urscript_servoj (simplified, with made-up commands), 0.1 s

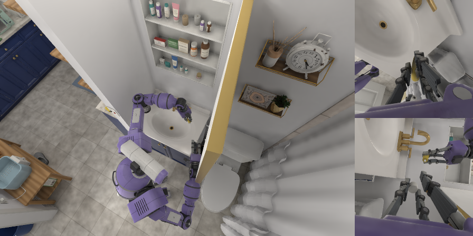R joints 39 34 -38 117 -118 24 -106, 493 143 1026, 37 93 -10, 14 5 99, 23. L joints 36 89 -7 113 -88 86 137, 498 362 1065, 17 -12 -98, 96 24 13, 16. Torso joints 486. Camera 291 -248 2448, 8 42 -90, 95 -30 -6
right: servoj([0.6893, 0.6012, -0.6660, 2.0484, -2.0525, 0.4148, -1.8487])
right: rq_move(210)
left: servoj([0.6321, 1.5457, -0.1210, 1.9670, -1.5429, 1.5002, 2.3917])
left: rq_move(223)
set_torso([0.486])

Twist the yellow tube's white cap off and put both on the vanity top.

right: servoj([0.6587, 0.4898, -0.5741, 2.0354, -2.0982, 0.5838, -1.5622])
right: rq_move(231)
left: servoj([0.5888, 1.5937, -0.0945, 1.9721, -1.5456, 1.4988, 2.4748])
left: rq_move(233)
